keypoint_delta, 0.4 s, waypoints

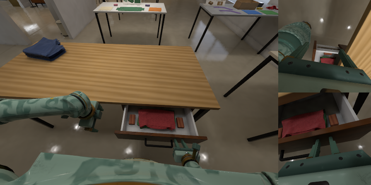R 232 639 123, 5 65 76, 100 1 -6, 30. L -213 504 204, 2 99 14, 7 -14 99, 100. Base. Camera 1421, 0 80 60, 100 0 0

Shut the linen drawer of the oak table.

R503499531495501499504501498 L499500502502502497502499497 B500500500
